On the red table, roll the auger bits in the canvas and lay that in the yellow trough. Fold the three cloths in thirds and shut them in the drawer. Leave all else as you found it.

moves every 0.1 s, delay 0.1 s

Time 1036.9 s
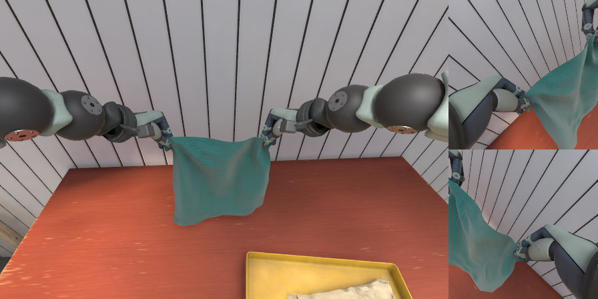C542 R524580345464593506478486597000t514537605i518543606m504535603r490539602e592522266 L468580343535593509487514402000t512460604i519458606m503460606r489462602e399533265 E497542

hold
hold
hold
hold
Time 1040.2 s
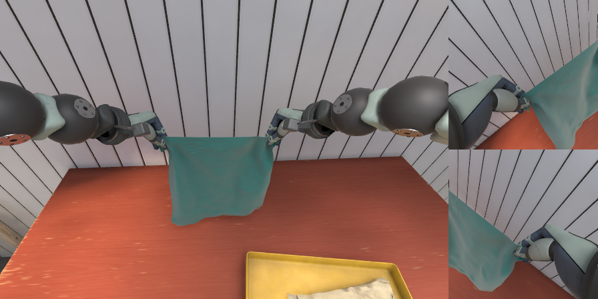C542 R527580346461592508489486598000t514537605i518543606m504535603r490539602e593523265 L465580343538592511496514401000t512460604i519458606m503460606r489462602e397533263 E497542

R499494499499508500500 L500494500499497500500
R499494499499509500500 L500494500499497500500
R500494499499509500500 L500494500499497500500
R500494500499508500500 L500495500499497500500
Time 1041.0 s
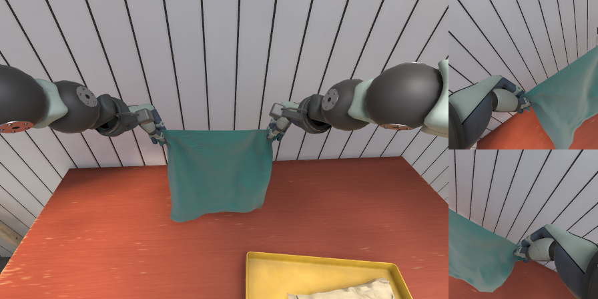C542 R527576347463592514511489599000t514538605i519543606m504535603r490539602e586517264 L465576344537592511503511401000t512460604i519458606m503460606r489462602e401530264 E497542

R500498499499504500500e499502506 L500496499
R501498499500502500500
hold
hold
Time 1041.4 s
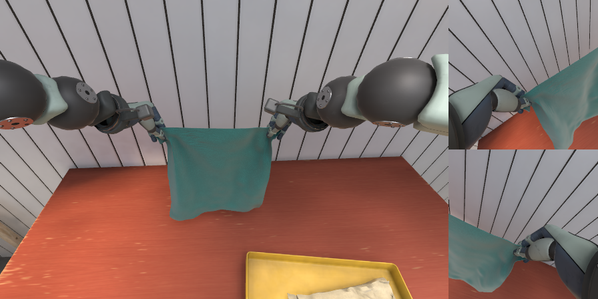C542 R527575347464592516516489598000t514538605i519544606m504534603r490539602e586518265 L465575344537592512504511401000t512460604i519458606m503460606r489462602e401529263 E497542

hold
hold
B498500500
B493500500
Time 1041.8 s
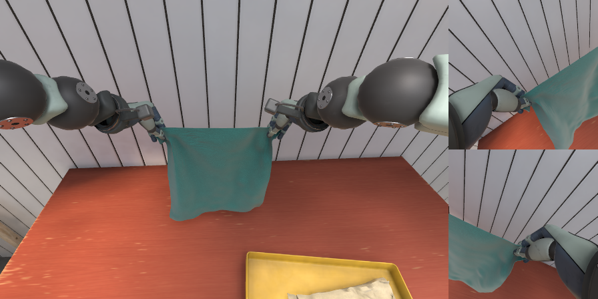C542 R527575347464592516516489598000t514538605i519544606m504534603r490539602e586518265 L465575344537592512504511401000t512460604i519458606m503460606r489462602e401529263 E497542

B484500500
R500498496 L501498496500499500500 B474500499
B465500499
L501497493 B457500499
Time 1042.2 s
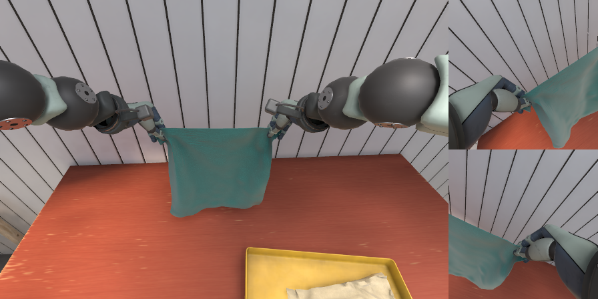C543 R527575346464592516516490598000t514538605i519544606m504534603r490539602e586517260 L465575343537592511505510401000t512460604i519458606m503460606r489462602e401529259 E497542

B450500499
B443501499
B438501499
B433501499
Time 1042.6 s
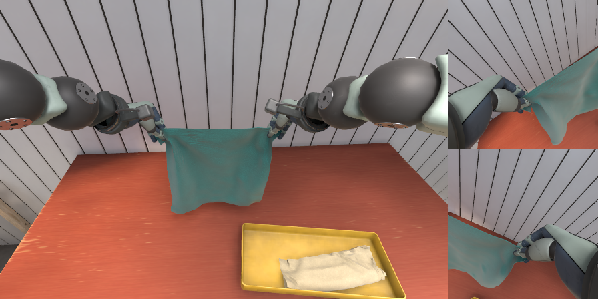C542 R527575346464592516516489598000t514538605i519544606m504534603r490539602e586518261 L465575343537592512505511401000t512460604i519458606m503460606r489462602e401529259 E497542

B430500498
B427500498
B427500498
B426501499
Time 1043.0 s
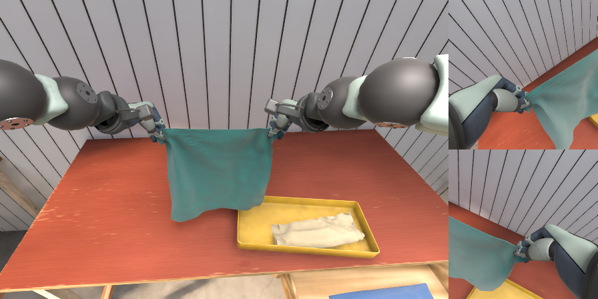C542 R527575346464592516516489598000t514538605i519544606m504534603r490539602e586518261 L465575344537592512505511401000t512460604i519458606m503460606r489462602e401529260 E497542

B428501499
B432501499
B436500498
B441500498
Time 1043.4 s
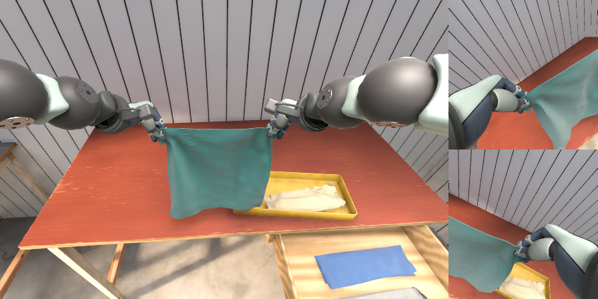C542 R527575347464592516516489598000t514538605i519544606m504534603r490539602e586518263 L465575344537592512505511401000t512460604i519458606m503460606r489462602e402529261 E497542

B446500499
B454500500
B461500499
B470500499
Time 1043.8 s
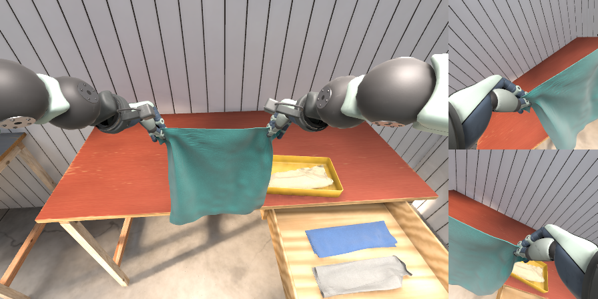C542 R527575347464592516516489598000t514538605i519544606m504534603r490539602e586518265 L465575345537592512505511401000t512460604i519458606m503460606r489462602e401529263 E497542

B479501499
B488500500
B495499500
B498494500
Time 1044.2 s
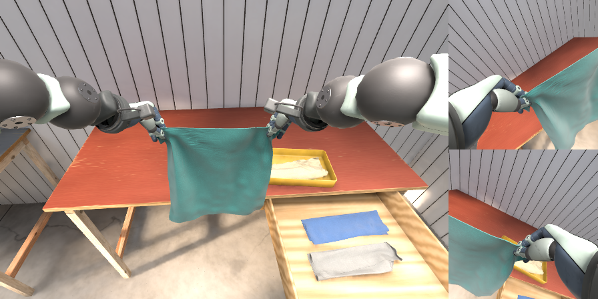C542 R527575347464592516516489598000t514538605i519544606m504534603r490539602e586518266 L465575345537592512505511401000t512460604i519458606m503460606r489462602e402529265 E497542

B496486500
B492477500
B488470500
B486463500
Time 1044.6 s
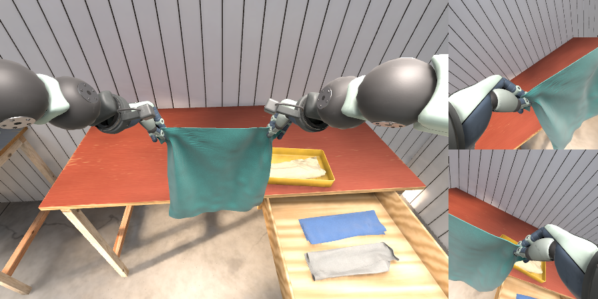C542 R527575346465592516516489598000t514538605i519544606m504534603r490539602e590518263 L466575344537592511505510401000t512460604i519458606m503460606r489462602e405529262 E497542

B483456500
B481450500
B479445500
B478441500
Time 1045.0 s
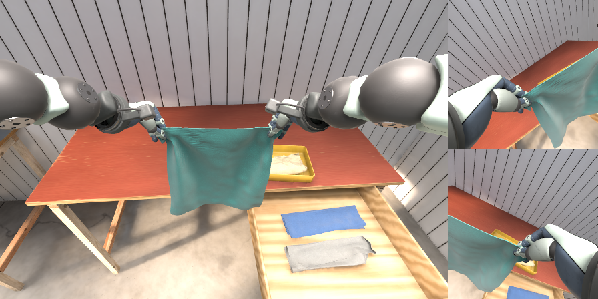C542 R527575347464592516516489598000t514538605i519544606m504534603r490539602e590518264 L465575344537592512505511401000t512460604i519458606m503460606r489462602e405529263 E497542

B476437500
B475434499
B474431499
B474431500
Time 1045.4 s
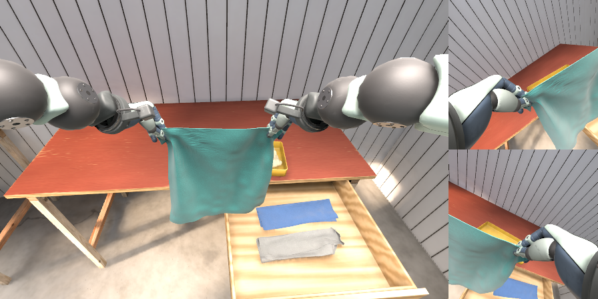C542 R527575346464592516516489598000t514538605i519544606m504534603r490539602e590518264 L465575344537592512505511401000t512460604i519458606m503460606r489462602e405529262 E497542

B474431500
B474432500
B475433499
B476436500
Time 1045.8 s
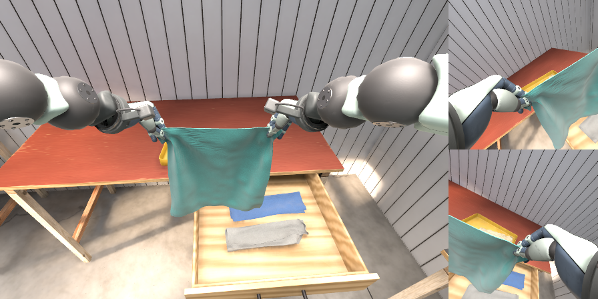C542 R527575347464592516516489598000t514538605i519544606m504534603r490539602e589518264 L465575344537592512505511401000t512460604i519458606m503460606r489462602e404529262 E497542

B477439500
B479444500
B481450499
B484456500
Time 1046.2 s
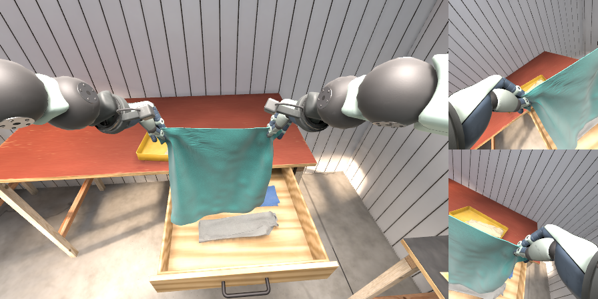C542 R526575347464592516516489598000t514538605i519544606m504534603r490539602e587518265 L465575344537592512505511401000t512460604i519458606m503460606r489462602e403529263 E497542

B486462500
B488469500
B491477500
B494484500
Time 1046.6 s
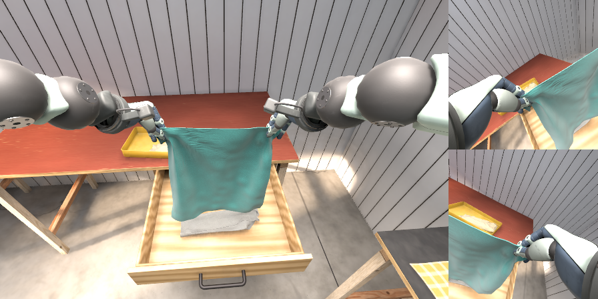C542 R526575347464592516516489598000t514538605i519544606m504534603r490539602e586518265 L465575344537592512505510401000t512460604i519458606m503460606r489462602e401529263 E497542

hold
hold
hold
hold
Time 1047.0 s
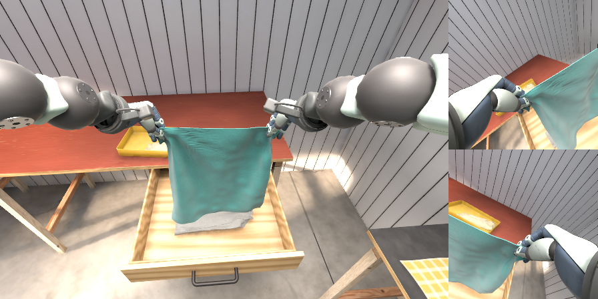C542 R526575347464592516516489598000t514538605i519544606m504534603r490539602e585518265 L465575344537592512505511401000t512460604i519458606m503460606r489462602e400529264 E497542

hold
hold
hold
hold
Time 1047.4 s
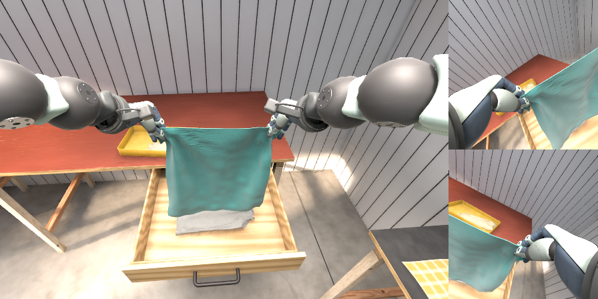C542 R527575347464592516516489598000t514538605i519544606m504534603r490539602e586518265 L465575344537592512505511401000t512460604i519458606m503460606r489462602e401529263 E497542

hold
hold
hold
E501502
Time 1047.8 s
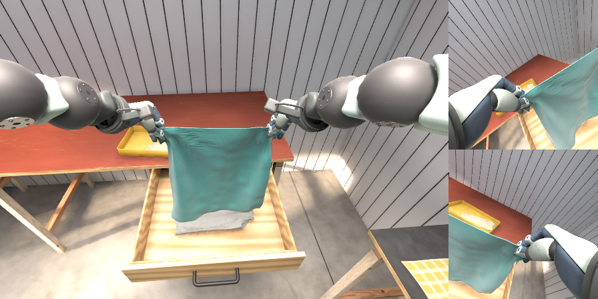C542 R527575347464592516516489598000t514538605i519544606m504534603r490539602e586518265 L465575344537592512505511401000t512460604i519458606m503460606r489462602e401529263 E497542

E504517
E508541
E511561
E511563
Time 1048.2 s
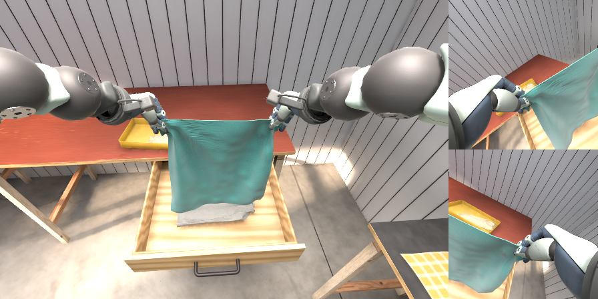C547 R529573347465592517518489598000t514538605i519544606m504534603r490539602e586516264 L467573346537592511503511401000t512460604i519458606m503460606r489462602e402527266 E498547

E508544
hold
hold
hold
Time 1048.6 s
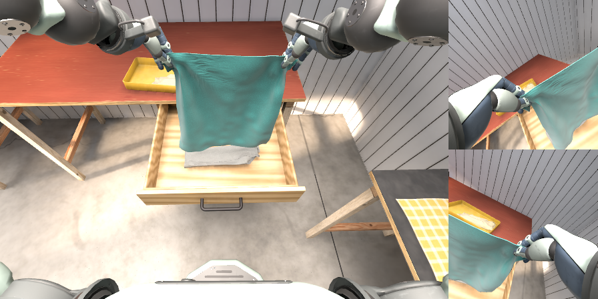C558 R533570348465592518521489597000t514538605i519544606m504534603r490539602e588513264 L471570349538592510499511401000t512460604i519458606m503460606r489462602e403524272 E500558

hold
hold
hold
hold
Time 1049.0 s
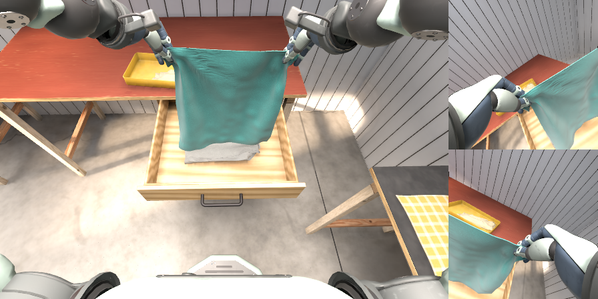C558 R533570348465592518521489597000t514538605i519544606m504534603r490539602e588513264 L472570349538592510499511401000t512460604i519458606m503460606r489462602e403524272 E500558

hold
R500503499e499504502 L500503499e501504501
R500509499e499511502 L500509499e501510501
R500517499e500518501 L500517498e501518501
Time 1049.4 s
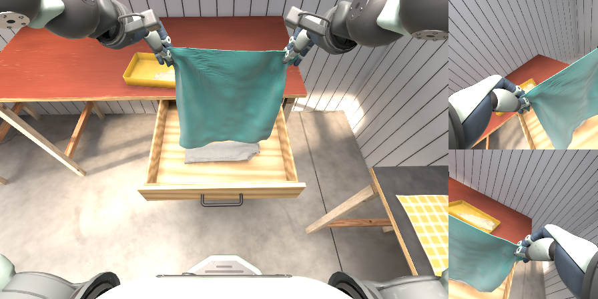C558 R533570349465592518521489597000t514538605i519544606m504534603r490539602e588514264 L471570349538592510499511401000t512460604i519458606m503460606r489462602e403525273 E500558

R500522499e500522501 L500522499e500522502
R501527498e500523503 L500527499e500524503
R500526498e500523503 L500526499e500523502
R500523498e500523502 L500523498e500523501
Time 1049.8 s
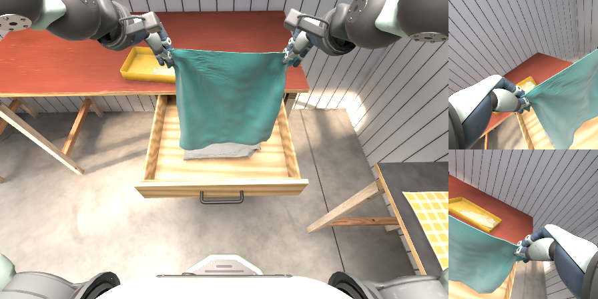C558 R533571348465592518522489597000t514538605i519544606m504534603r490539602e588514264 L472572349537592509499510401000t512460604i519458606m503460606r489462602e403526273 E500558

R500521499e499522501 L500520498e501522501
R500520499e499522501 L500520498e501522501
R500520499e499522501 L500520499e501522501
R500522498e500522502 L500521499e501522502
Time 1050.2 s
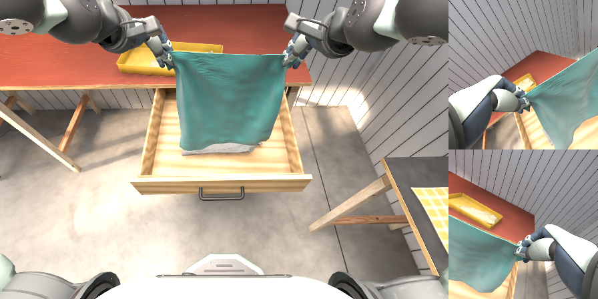C558 R533571349465592518521489597000t514538605i519544606m504534603r490539602e588514264 L471572349538592509499511401000t512460604i519458606m503460606r489462602e403526273 E500558

R500522499e500522502 L500521499e501522502
R500521499e500522501 L500521499e501522501
R500521499e499522501 L500521499e501522501
R500519498e499521501 L500520499e501521501
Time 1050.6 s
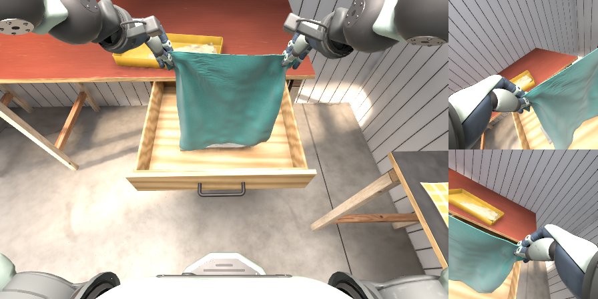C558 R533572349465592518521489597000t514538605i519544606m504534603r490539602e588514264 L471572349537592509499510401000t512460604i519458606m503460606r489462602e403526273 E500558

R501518498e500521501 L500518498e501521501
R501515499e499520499 L500515498e502520500
R500510499e499516499 L500509499e502515500
L501503499
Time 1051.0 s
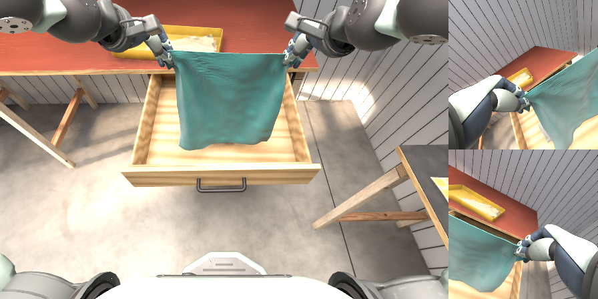C558 R533570348465592518521489597000t514538605i519544606m504534603r490539602e588513264 L471570349537592510499511401000t512460604i519458606m503460606r489462602e403525272 E500558

hold
hold
hold
hold
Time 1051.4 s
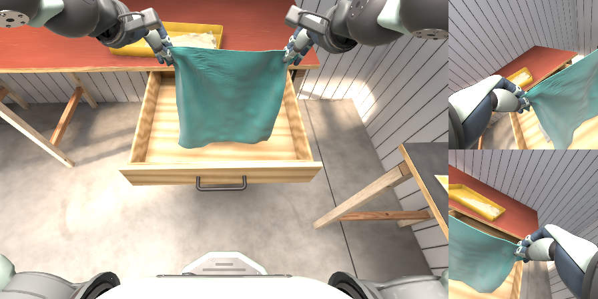C558 R533569348465592518521489597000t514538605i519544606m504534603r490539602e588513264 L472570349537592510499511401000t512460604i519458606m503460606r489462602e403524273 E500558

hold
R500501497 L499501496
R499503494 L498503493
R497504491499500500500 L497504491
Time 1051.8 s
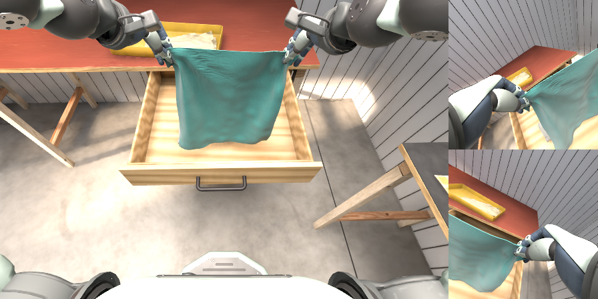C558 R533570348465592518522489597000t514538605i519544606m504534603r490539602e588513263 L471570348538592510499511401000t512460604i519458606m503460606r489462602e402524272 E500558

R496505489e504503503 L496505489499500500500
R496506489499499500500e506505504 L496506488
R497507490e506506504 L496506488499499500500
R497507490499500500500e504505504 L497506488499499500500
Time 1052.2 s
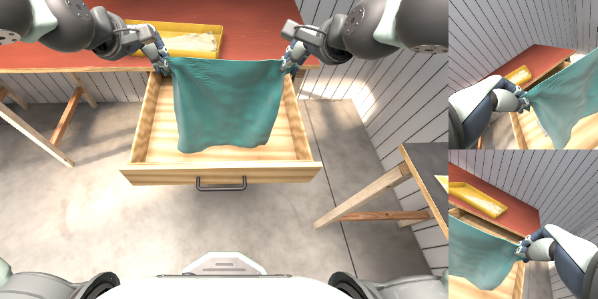C558 R531573344465592516520491597000t514538605i519544606m504534603r490539602e590514264 L470573344538592509500509400000t512460604i519458606m503460606r489462602e400525270 E500558

R497507489499500500500e504505504 L496506488499499500500
R497507489499500500500e504504504 L496506488499499500500
R497507489499499501500e504504504 L496507488
R497507489498499501500e503503503 L497507488498500500500
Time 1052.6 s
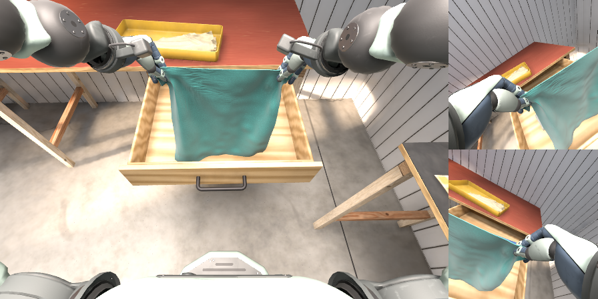C558 R530576340465592515520492598000t514538605i519544606m504535603r490539602e592516265 L468576339537592508501508400000t512460604i519458606m503460606r489462602e397526268 E500558

R498507489e502502501 L498507488
R499507489499500500500e501501500 L499507488
R499507489499500500500e501501500 L499507488499499500500
R500507489 L499507489498499500500
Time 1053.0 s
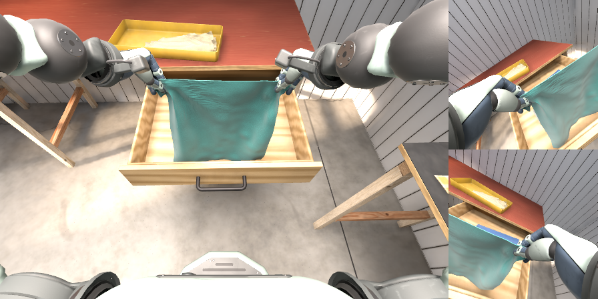C558 R529579336464592513520494598000t515538605i519544606m504535603r490539602e593516265 L467579335537592506501506400000t512460604i519458606m503460606r489462602e395528266 E500558

R500508490499500500500 L499508489
R501507491499500500500 L500508490499500500500
R501506492498500500500e504505504 L500507491499500500500
R500504493e505507506 L500505493
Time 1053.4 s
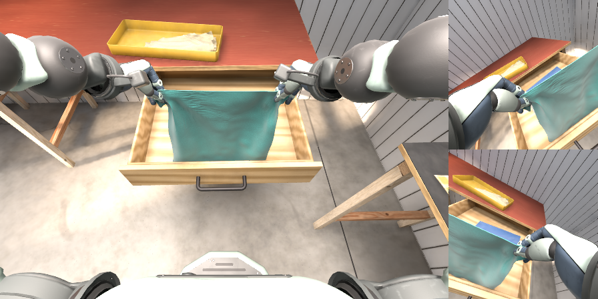C558 R529582332464593511520496598000t515538605i519544606m504534603r490539602e594517265 L467582331537593504501504400000t512460604i519458606m503460606r489462602e394529266 E500558

R500504495e504506506 L500504495499500500500
Re502503504 L501502496
R500500498
hold
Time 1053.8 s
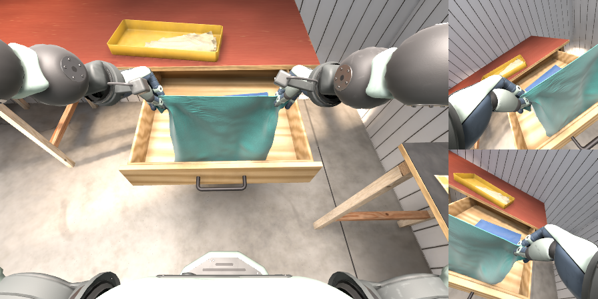C558 R529583331464593511519496598000t515538605i519544606m504534603r490539602e595519266 L467584330537593504501504400000t512460604i519457606m503460606r489462602e394529265 E500558

L500499499
hold
hold
hold
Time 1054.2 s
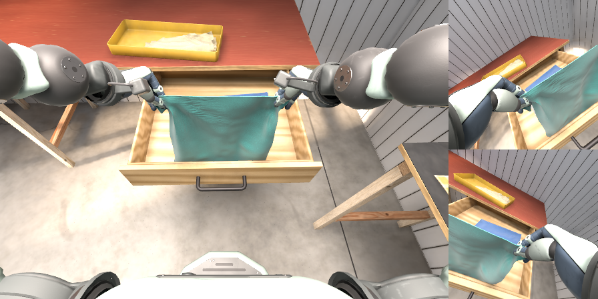C558 R529583331464593511519496598000t515538605i519544606m504534603r490539602e595519266 L467583330537593504501504400000t512460604i519457606m503460606r489462602e394529265 E500558

R501501501 L500501502499500500500
R501502504499501501500 L500502504
R500504508498501501500 L500504507498500500500
R500505510 L500505510
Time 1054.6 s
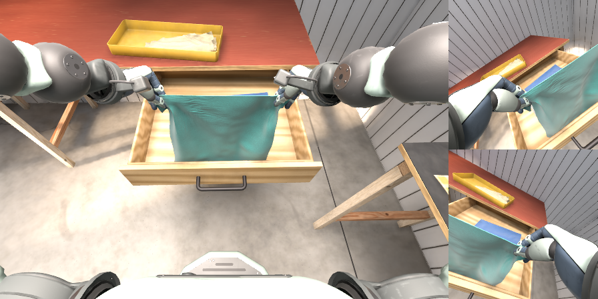C558 R529584333464593510520498598000t515538605i519544606m504534603r490539602e594519268 L467584332537593502500502400000t512460604i519457606m503460606r489462602e394529267 E500558

R500505510499500500500 L500505511498499500500
R501505510499500500500m501492495 L500504510
R501504510499500501500 L501503509
R500503510 L500503510500500500500
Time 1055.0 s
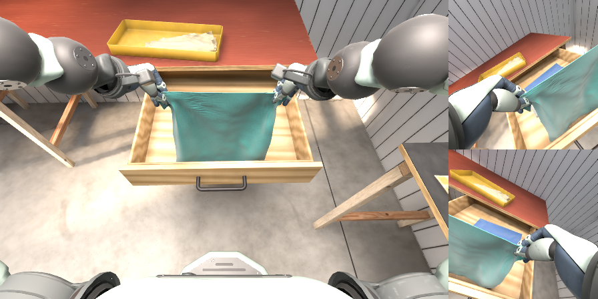C558 R529587337463593508520500598000t515538605i519544606m504534603r490539602e594521271 L467586336537593501501500400000t512460604i519457606m503460606r489462602e396529270 E500558

R500503510 L500503511
R500503511 L500503511
R500503511 L500503511
R500503510 L500502511
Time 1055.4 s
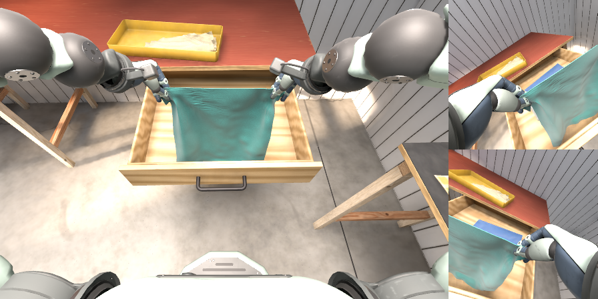C558 R529588342463593508520500598000t515538605i519544606m504534603r490539602e592522274 L467588341537593500501500400000t512460604i519457606m503460606r489462602e398530273 E500558

R500503510 L500503510
R500503510 L500503510
R500503511 L500503510
R500504510 L500504510
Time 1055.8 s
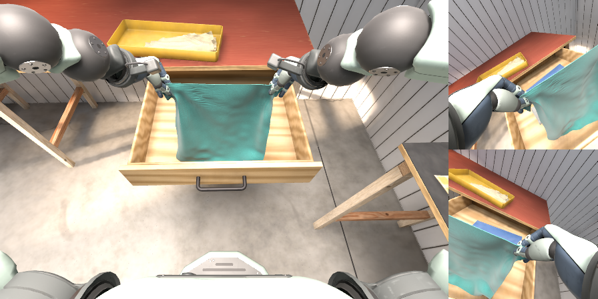C558 R529590347463593508520500598000t515538605i519544606m504534603r490539602e591523277 L467590346537593500501500400000t512460604i519457606m503460606r489462602e399530276 E500558

R500504510 L500504510
R500504510 L500504510
R500504509 L500504509
R500503508 L500503508
